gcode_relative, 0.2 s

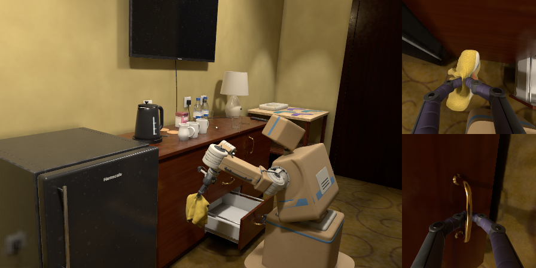R 361 -318 177, 83 -1 -56, -56 1 -83, 0, tips 0 -6 146, 0 3 145. L 499 282 539, 42 8 -90, 18 -98 0, 0, tips 0 0 144, 0 -17 145. Base. Camera -388 1593 1232, 55 -80 -22, -81 -58 5

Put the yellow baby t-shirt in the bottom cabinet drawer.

T1 G91 G1 X-5.4 Y0.1 Z-0.1
